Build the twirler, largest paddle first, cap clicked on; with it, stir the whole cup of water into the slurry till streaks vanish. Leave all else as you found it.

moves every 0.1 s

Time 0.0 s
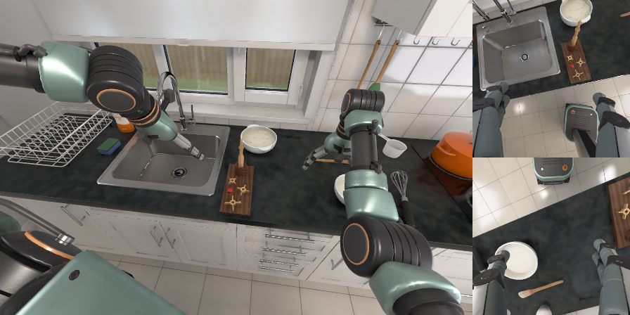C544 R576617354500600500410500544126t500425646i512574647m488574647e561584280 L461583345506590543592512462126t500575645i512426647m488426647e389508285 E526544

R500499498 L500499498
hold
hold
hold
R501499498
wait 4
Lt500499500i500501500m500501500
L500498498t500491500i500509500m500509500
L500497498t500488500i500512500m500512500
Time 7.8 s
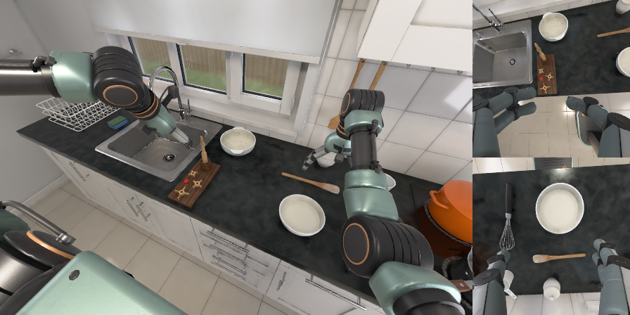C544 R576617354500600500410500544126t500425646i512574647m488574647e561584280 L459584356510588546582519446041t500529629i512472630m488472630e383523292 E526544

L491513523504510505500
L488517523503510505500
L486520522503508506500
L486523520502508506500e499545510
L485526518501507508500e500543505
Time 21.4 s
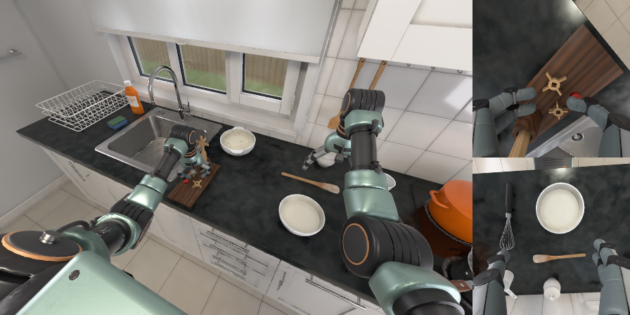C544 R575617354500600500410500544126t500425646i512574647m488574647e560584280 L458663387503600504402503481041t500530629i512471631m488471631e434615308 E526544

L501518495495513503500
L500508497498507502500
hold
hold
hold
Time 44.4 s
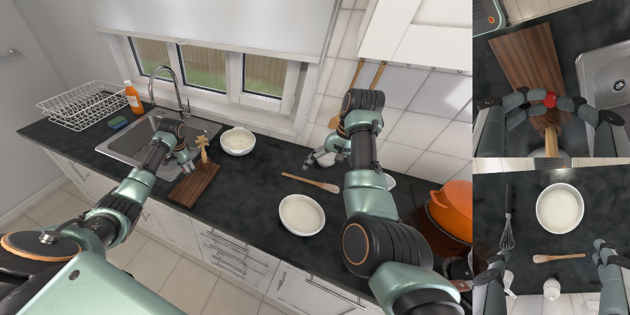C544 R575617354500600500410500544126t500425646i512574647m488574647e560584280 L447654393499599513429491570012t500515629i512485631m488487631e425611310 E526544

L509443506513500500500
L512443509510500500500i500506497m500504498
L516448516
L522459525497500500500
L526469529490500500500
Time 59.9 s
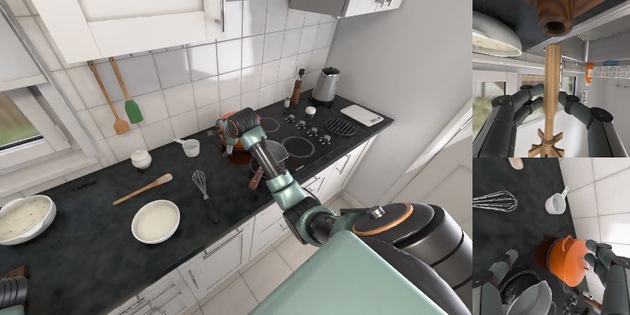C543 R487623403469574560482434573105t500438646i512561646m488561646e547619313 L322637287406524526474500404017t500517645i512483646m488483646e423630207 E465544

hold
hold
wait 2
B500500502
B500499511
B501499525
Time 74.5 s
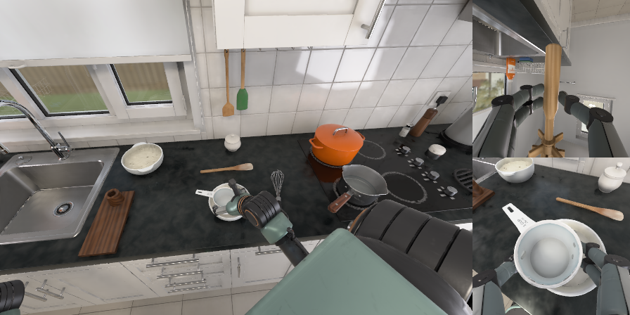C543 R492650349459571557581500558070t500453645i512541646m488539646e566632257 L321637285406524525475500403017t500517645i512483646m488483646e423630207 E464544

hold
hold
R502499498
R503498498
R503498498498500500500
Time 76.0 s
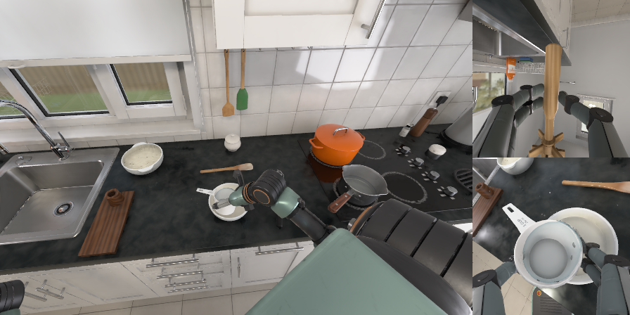C543 R493648347451580534580526554070t500453645i512541646m488539646e581625279 L321637285406524525475500403017t500517645i512483646m488483646e423630207 E464544

R501496500489500504500
R500497500489500504500
R501497499489500504500
R501497499490500504500
R501497500490500503500
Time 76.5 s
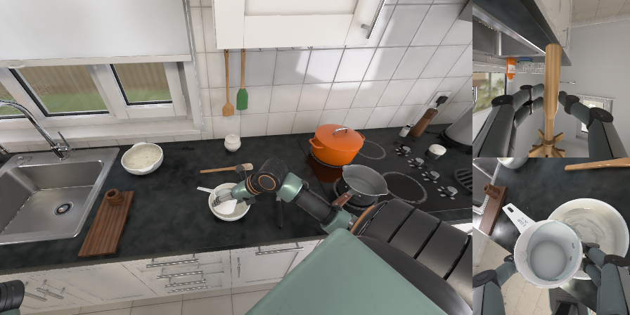C543 R493647347445582518578542547070t500453645i512541646m488539646e587619290 L321637285406524525475500403017t500517645i512483646m488483646e423630207 E464544

R501497500490500503500
R501497501489499504500
R501498501489499504500
R501499501488500504500
R502499501487500504500
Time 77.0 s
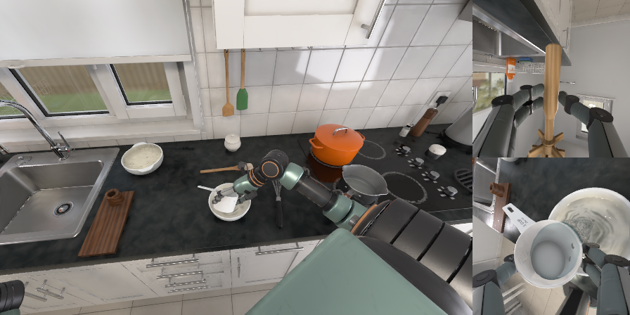C543 R493647347440580502574555538070t500453645i512541646m488539646e589615297 L321637285406524525475500403017t500517645i512483646m488483646e423630207 E464544

R502499501486500505500
R502499502487500505500
R502499502486500505500
R502499502486500505500
R501498503486500505500
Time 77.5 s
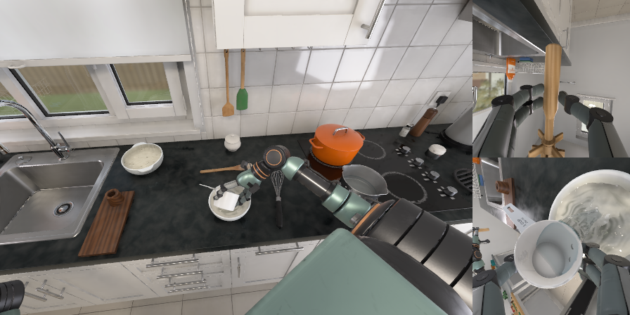C543 R493647348434573484569568524070t500453645i512541646m488539646e588613301 L321637285406524525475500403017t500517645i512483646m488483646e423630207 E464544

R501498503486500505500
R502498503486500505500
R503498504485500505500
R503498505483500506500
R503497506481500506500
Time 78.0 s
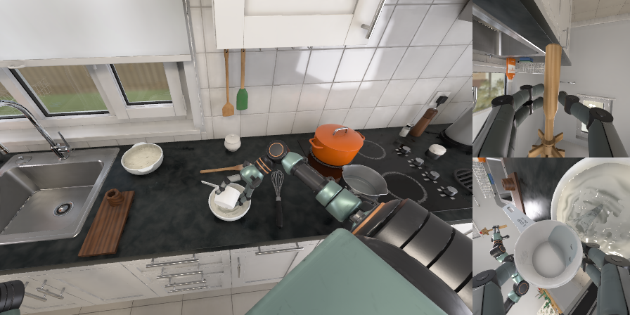C543 R494646350426558465561579502070t500453645i512541646m488539646e582614305 L321637285406524525475500403017t500517645i512483646m488483646e423630207 E464544

R503497507479500507500
R503497507478500507500
R503497507478500508500
R503497507480500507500
R502498506483500505500
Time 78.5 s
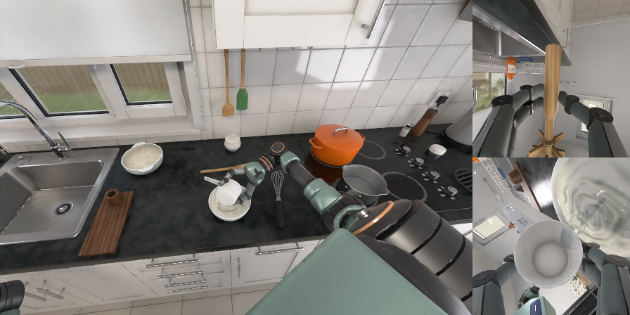C544 R496644354420531448550582472070t500453645i512541646m488539646e571616311 L321637285406524525475500403017t500517645i512483646m488483646e423630207 E464544

R501498503488500504500
R501498501493500502500
R501499500497500501500
hold
hold
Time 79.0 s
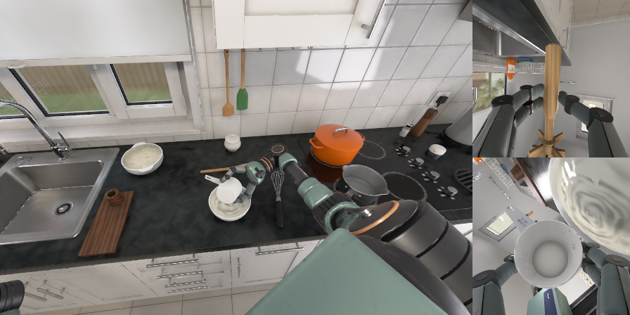C543 R496644356419521444547579461070t500453645i512541646m488539646e566616313 L321637285406524525475500403017t500517645i512483646m488483646e423630207 E464544

hold
R500499497505500498500 L504498501504500498500
R499499494511500496500 L509497503509501495500
R498500490522500492500 L517496506516503490500
R497502486531500490500 L524495508523504486500
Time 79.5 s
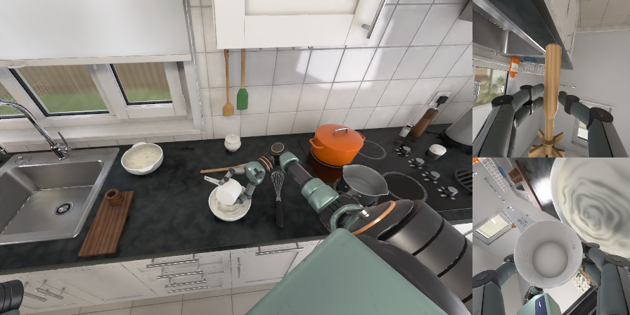C544 R495645354421534449552581474070t500453645i512541646m488539646e572616310 L325637287409528530473514405017t500517645i512483646m488483646e425631205 E464544

R497502484536500488500 L532493512529505481500
R496502483539500487500 L538494515533506476500
R496500485540500487500 L541493517534507472500
R495499486542500486500 L544493519534508468500
R496498489540500487500 L543493519530508467500
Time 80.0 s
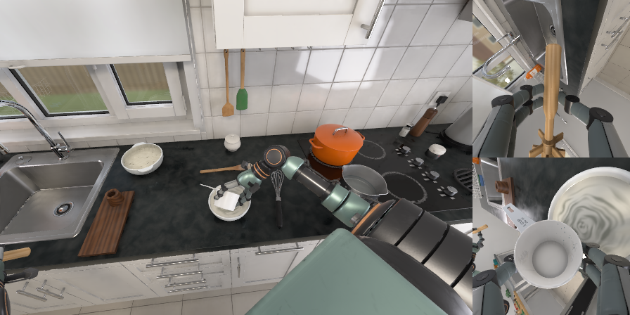C543 R494647348433572483569569522070t500453645i512541646m488539646e588613300 L342634295426539554482566427017t500517645i512483646m488483646e427632198 E464544

R496498492537499488500 L540494518526508468500
R499500497536500488500 L538494517523507468500
R504500505536502488500 L539494517522507465500
R510499512535503488500 L540494518520508463500
R518496524530506488500 L541494519519508460500
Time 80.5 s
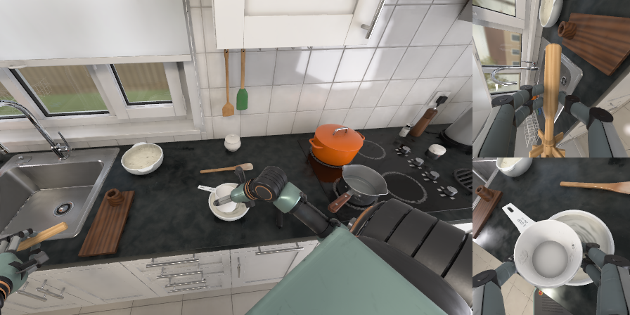C543 R495647350453579540581521555070t500453645i512541646m488539646e582625280 L366631306464544582529589465017t500517645i512483646m488483646e425631193 E464544

R525493535525508490500 L543494520518508456500
R530490544515509494500 L541495520516507455500
R533489548506510497500 L540495520514507454500
R535489550502511499500 L539495520512506453500
R535490550501512500500 L537496518511506453500
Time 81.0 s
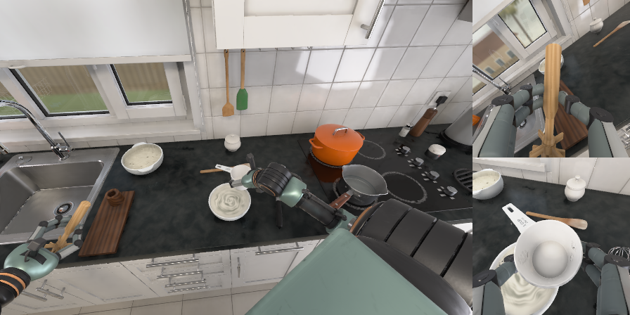C543 R509643372469571564590500544070t500453645i512541646m488539646e591616290 L388629317506532595585549478017t500517645i512483646m488483646e425631196 E464544

R534493548500511500500 L532496514509505458500
R533495547500511500500 L525497509507504466500
R532498545500511500500 L516497506504503477500
R533501546500511500500 L510499503503502485500
R533505547501511499500 L504498501
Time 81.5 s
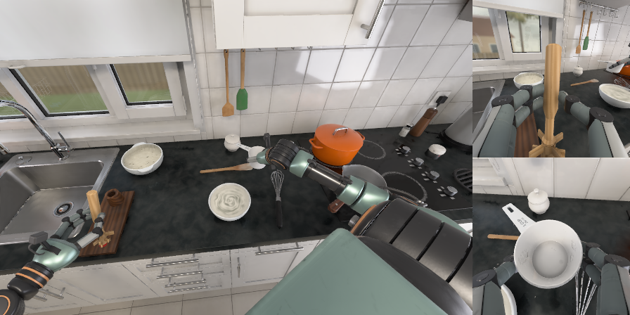C543 R527641397482571568597500525070t500453645i512541646m488539646e597603304 L400627322525513596597501475017t500517645i512483646m488483646e430633201 E464544

R532508547501511499500
R532511546500510500500 L500499499500500500500
R533513546500510500500
R532516545501511500500
R531519546501511500500
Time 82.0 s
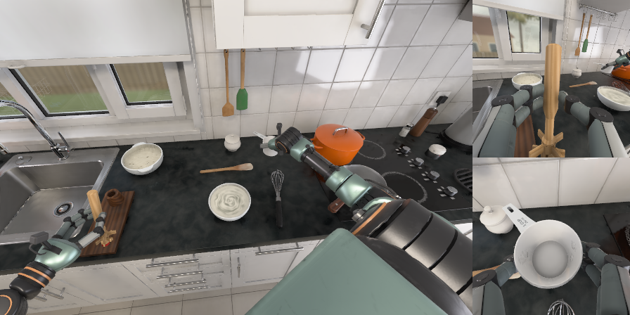C543 R545648422495571570600500506070t500453645i512541646m488539646e586607311 L400627322525512596597499475017t500517645i512483646m488483646e430633201 E464544

R530521545501510499500
R528522542501509499500
R522525533501508499500
R517528524500506500500
R509529513
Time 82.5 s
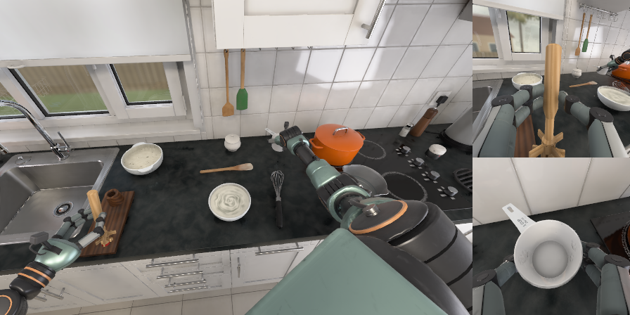C544 R559661442506571570600500491070t500453645i512541646m488539646e568606323 L400627322525512596597499475017t500517645i512483646m488483646e430633201 E464544

R503526505501502499500
R500519499501501499500
R499509498
R500503498
hold
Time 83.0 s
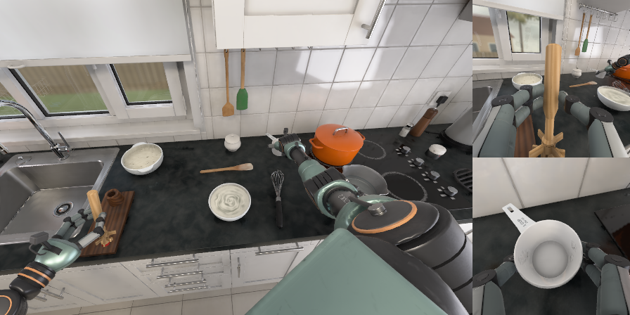C544 R560670444507571570599500490070t500453645i512541646m488539646e561605326 L401627322525512596597499475017t500517645i512483646m488483646e430633201 E464544

hold
hold
hold
hold
Rt500520498i500483498m500484498
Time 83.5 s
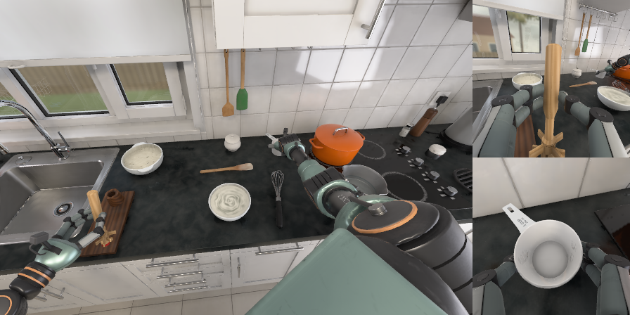C543 R560670444508571570599500490070t500453645i512541646m488539646e561605326 L400627322525512596597499475017t500517645i512483646m488483646e430633201 E464544

Rt500502500i500498500m500498500
Rt500499500i500501500m500501500
Rt500498500i500502500m500502500
Rt500498500i500503500m500503500
Rt500494500i500508500m500510500
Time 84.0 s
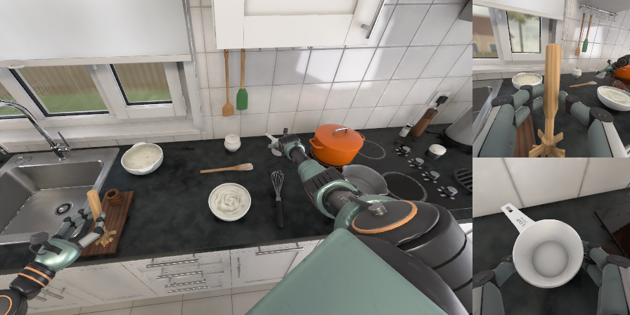C544 R560670443508571570599500490077t500449645i512544647m488542646e561605326 L400627322525512596597499475017t500517645i512483646m488483646e430633201 E464544

Rt500486500i500517500m500519500
Rt500488500
Rt500495500
Ri500503500m500503500
hold
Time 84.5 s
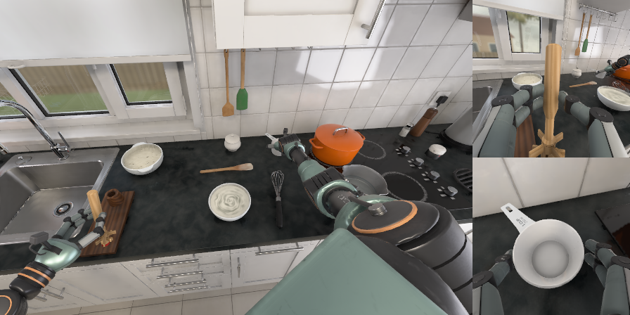C544 R560670443507571570599500490105t500438645i512561647m488560647e561605326 L400627322525512596597499475017t500517645i512483646m488483646e430633201 E464544

hold
hold
hold
hold
hold
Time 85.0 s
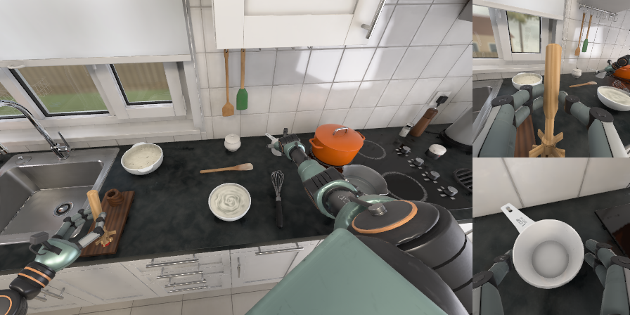C544 R560670444507571570599500490105t500439645i512561647m488561647e561605326 L400627322525512596597499475017t500517645i512483646m488483646e430633201 E464544

R500497498
hold
R500496496
R500494494
R500489489
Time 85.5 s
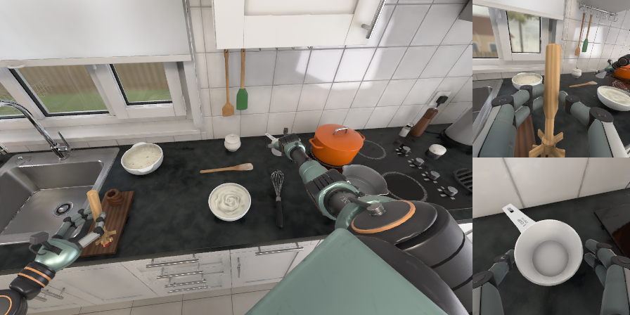C544 R560669443508571570599500490105t500439645i512561647m488561647e563606325 L401627322525512596597499475017t500517645i512483646m488483646e430633201 E464544

R499482483
R497477476500499500500
R495474472500498499500
R491475470500495498500
R484479469500490496500
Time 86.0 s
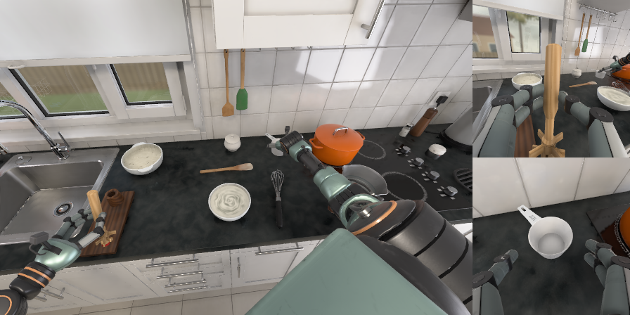C543 R557659432507571571600498493105t500439645i512561647m488561647e578609315 L400627322525512596597499475017t500517645i512483646m488483646e430633201 E464544

R476482466499485493500 Lt500472486m500527486
R469482461499481491500
R464481457498478491500
R462481454498477491500
R460480453498477491500
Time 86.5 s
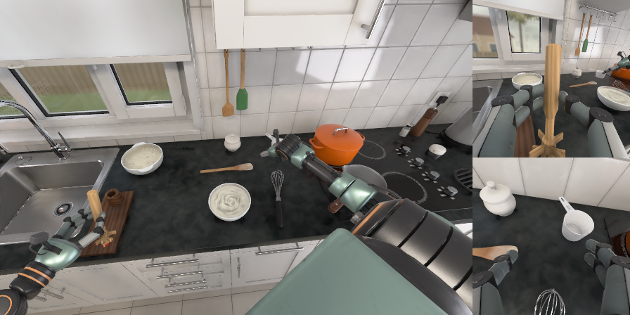C543 R541650412494572569595484525105t500439645i512561647m488561647e591607307 L400627322525512596597499475017t500517645i512483646m488483646e430633201 E464544

R459480452497477492500
R459480452497477494500
R459480452497478496500
R460480454497480497500
R459479453497480499500
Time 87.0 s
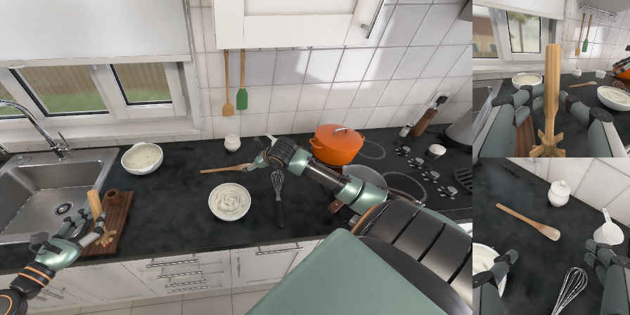C543 R520640388477577560577477560105t500439645i512561647m488561647e596605304 L400627322525512596597499475017t500517645i512483646m488483646e430633201 E464544

R460480453497481501500
R460481453497482503500
R460480453497483505500
R459480453497483506500
R461481454496484507500
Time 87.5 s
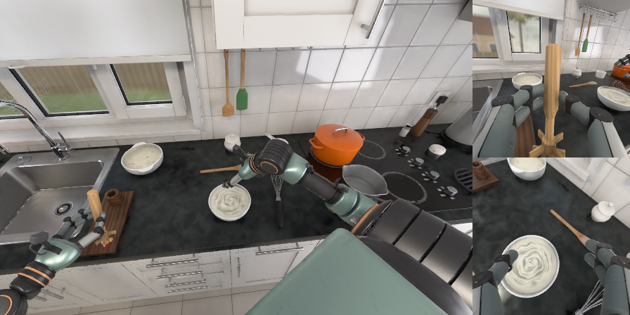C543 R499631364456577546555483582105t500439645i512561647m488561647e589613300 L400627322525512596597499475017t500517645i512483646m488483646e430633201 E464544

R460481453495484509500
R463482457495486509500
R469485463495488509500
R476488471496491507500
R485492481497494505500
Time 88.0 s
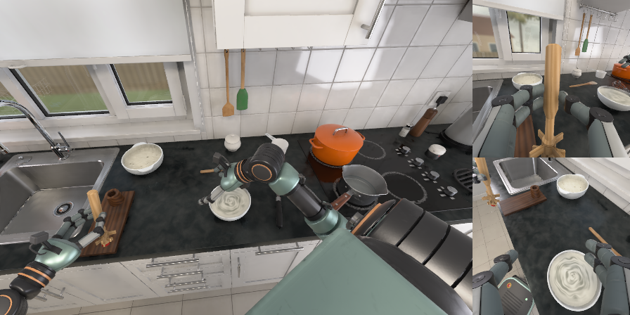C543 R481623344436572528537497593105t500439645i512561647m488561647e574625293 L400627322525512596597499475017t500517645i512483646m488483646e430633201 E464544

R492495490498497503500
R498498495
hold
hold
hold
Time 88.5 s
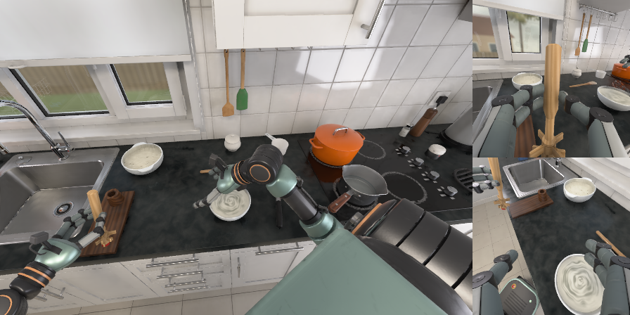C543 R478622341434571525534499594105t500439645i512561647m488561647e571626291 L400627322525512596597499475017t500517645i512483646m488483646e430633201 E464544

E506500
E527500
E560500
E594500
E621500
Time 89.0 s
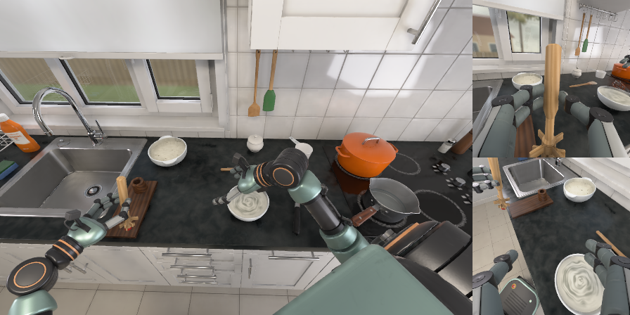C543 R494622343438571533547500588105t500439645i512561647m488561647e579626281 L414627335538512592593499462017t500517645i512483646m488483646e427633211 E472544

R500499499 E634500
E631500
E611500
E577500
hold
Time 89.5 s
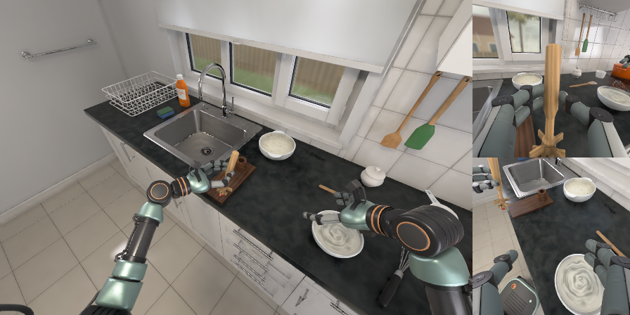C543 R563622324470571564590499544105t500439645i512561647m488561647e595626224 L494627365585512551552499415017t500517645i512483646m488483646e431633257 E508544

hold
hold
hold
hold
hold
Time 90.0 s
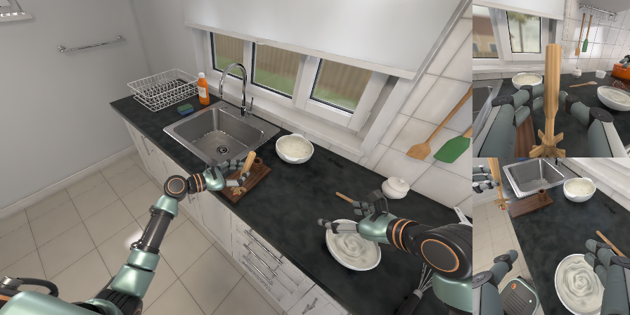C543 R572622318476571566594500534105t500439645i512561647m488561647e594627214 L508627365590512543543499410017t500517645i512483646m488483646e434633264 E514544

hold
B499498496
B498493485
B495486470
B493480455
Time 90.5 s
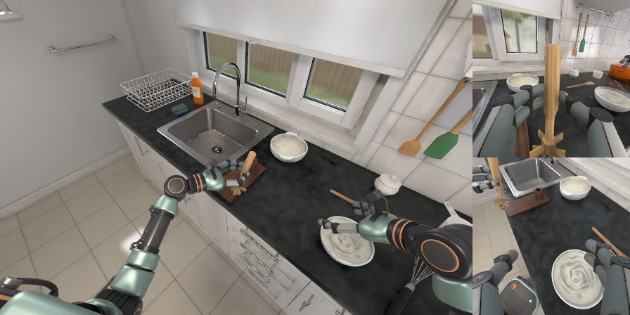C544 R573622317476571566594499534105t500439645i512561647m488561647e595626213 L508628364590512543543499410017t500517645i512483646m488483646e436633263 E514544

B490474443
B489470434
B487466426
B486466424
B486466424
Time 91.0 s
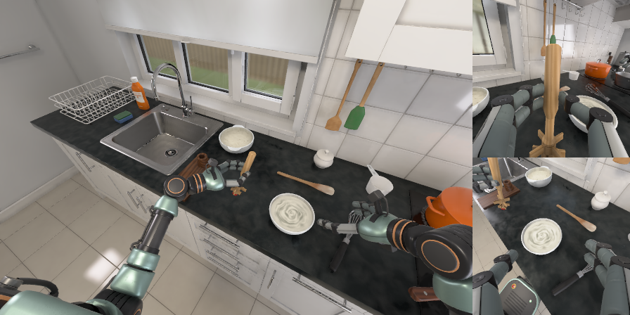C544 R572622317476571566594500534105t500439645i512561647m488561647e594626214 L508627364590512543543499410017t500517645i512483646m488483646e434633263 E514544

B487469429
B489472436
B491476445
B494481458
B496488473
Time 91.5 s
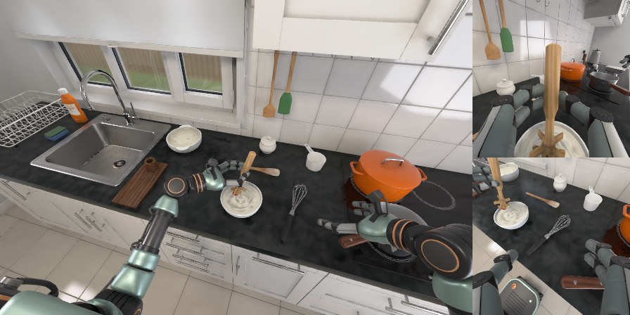C543 R572622318476571567594500534105t500439645i512561647m488561647e593627215 L507627365590513543543499410017t500517645i512483646m488483646e433633264 E514544

B498495488
hold
hold
hold
hold
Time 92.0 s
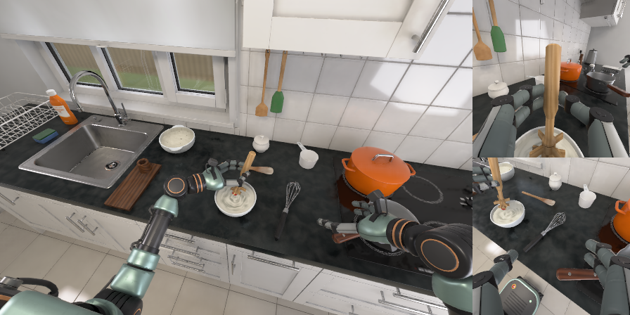C544 R573622318476571566594499534105t500439645i512561647m488561647e594627214 L508628365590512543543499410017t500517645i512483646m488483646e435633264 E514544

hold
L500501498501500500500
L498506498502500500500
L497514499
L498520499
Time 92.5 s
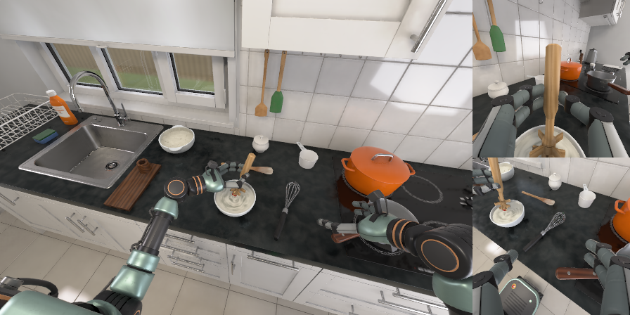C543 R572622318476571566594500534105t500439645i512561647m488561647e594626214 L507630365590512543543501410017t500517645i512483646m488483646e434633263 E514544

L499524499
L500524499
L499521498
L498517498
L498510495
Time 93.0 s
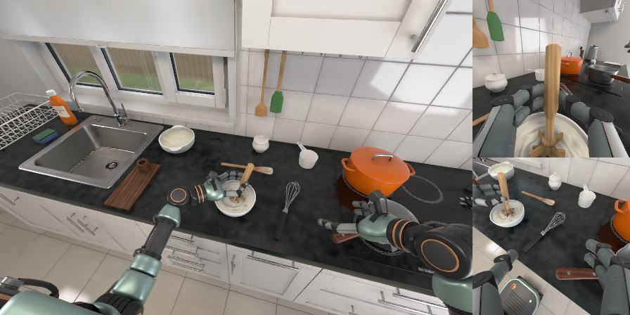C543 R572622318476571566594500534105t500439645i512561647m488561647e594627214 L507642364590512543543501410017t500517645i512483646m488483646e435633262 E514544

L499504492
L506500490
L513499493
L517499504
L514499516
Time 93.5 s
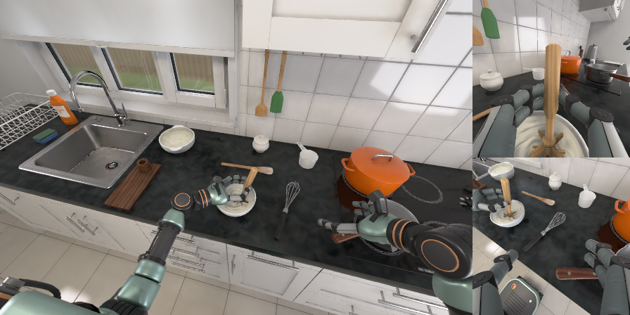C543 R572622318476571566594499534105t500439645i512561647m488561647e594627215 L511643363590512543543501410017t500517645i512483646m488483646e439634260 E514544

L501499524
L486499524
L473499512
L469499497
L475499481
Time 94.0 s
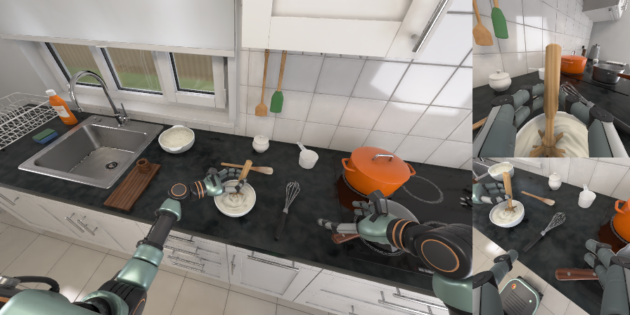C544 R572622317476571566594500534105t500439645i512561647m488561647e594626214 L506644370590512543543501410017t500517645i512483646m488483646e434632267 E514544

L486498472
L503498469
L517499474
L527499487
L530499501
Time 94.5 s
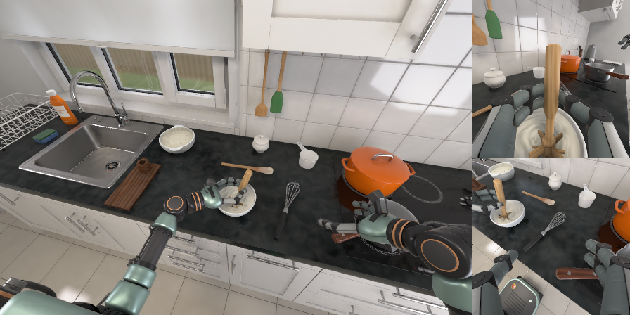C543 R573622318476571566594499534105t500439645i512561647m488561647e594627215 L507643359589512543543501410017t500517645i512483646m488483646e435634257 E514544

L524499516
L513500526
L496499528
L482498524
L472499511
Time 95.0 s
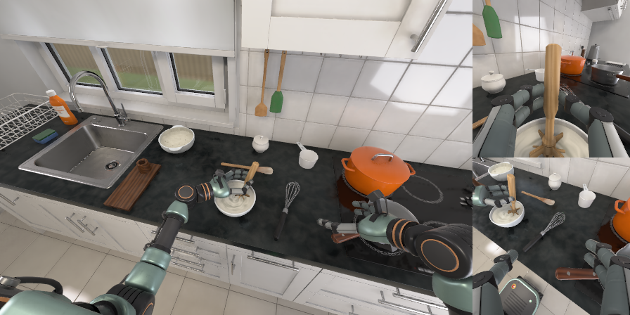C544 R572622317476571566594500534105t500439645i512561647m488561647e593626214 L510643370590512543543501410017t500517645i512483646m488483646e439632267 E514544

L469499497
L475499482
L486498472
L502499469
L516499474
